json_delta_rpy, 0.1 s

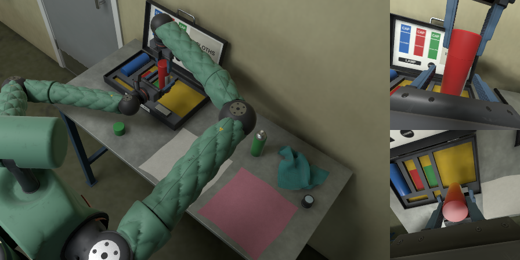R 788 239 260, 1 1 -100, -1 -100 -1, 49. L 785 240 193, 100 0 0, 0 -100 0, 88. Base. Camera -34 -569 1317, 49 37 -79, 64 -77 3

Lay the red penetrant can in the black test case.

{"right": {"grip": 0.39}, "left": {"grip": 0.72}}
